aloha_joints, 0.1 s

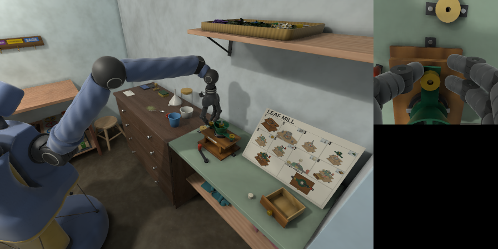R joints 0 140 -40 74 -64 57 114, 388 -999 129, 3 -4 -100, 73 -68 5, 28, tips 0 -27 177, 15 24 178, -15 24 178. Torso joints 272. Base. Camera -509 -1016 699, 82 14 -56, 16 -99 -2
[0.006, 2.448, -0.699, 1.296, -1.124, 0.987, 1.985, 0.19, 0.000, -0.027, 0.177, 0.015, 0.024, 0.178, -0.015, 0.024, 0.178, 0.272, 0.000, 0.000, 0.000]

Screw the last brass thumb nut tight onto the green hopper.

[0.052, 2.452, -0.718, 1.330, -1.132, 0.969, 1.983, 0.16, 0.000, -0.024, 0.176, 0.015, 0.023, 0.178, -0.015, 0.023, 0.178, 0.272, 0.000, 0.000, 0.001]
